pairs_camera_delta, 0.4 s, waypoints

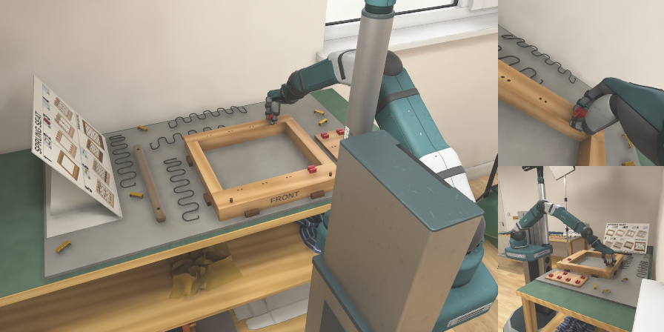R 75 -162 1457, -15 74 66, -26 -67 70, 14, tips 15 31 124, 21 58 125, 4 61 125. Base. Camera 830, -1 -79 -61

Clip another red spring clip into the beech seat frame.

position x=-1 y=+0 z=+3 grip=-1 thumb thumb_x=+0 thumb_y=+0 thumb_z=+0 index index_x=+0 index_y=-1 index_z=+0 middle middle_x=-1 middle_y=-1 middle_z=-1 | base forward=+0 left=+0 turn_left=+0.0
